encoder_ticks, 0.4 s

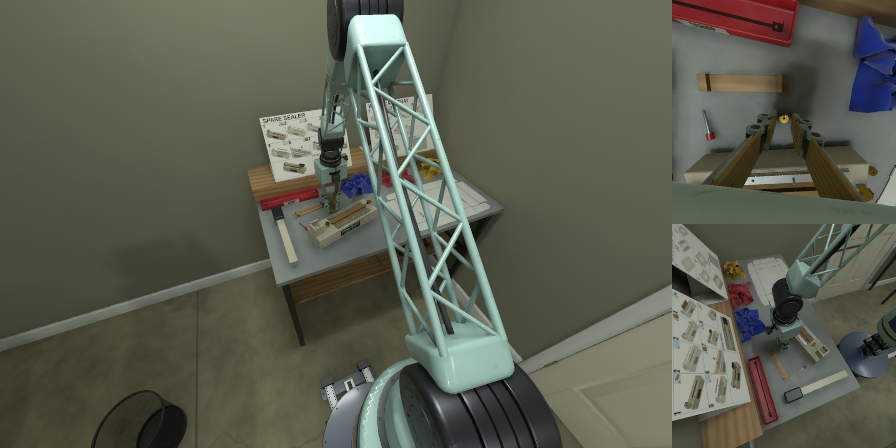R joints 8 53 93 0 34 -13, 868 -122 42, 0 0 -100, 7 -100 0, 30. Torso joints 161. Camera 55 180 792, 65 -26 -71, -37 -93 0
2143,2651,3104,2053,2437,1904,30,161

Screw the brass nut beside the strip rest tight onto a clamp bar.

2143,2662,3104,2053,2427,1904,30,161
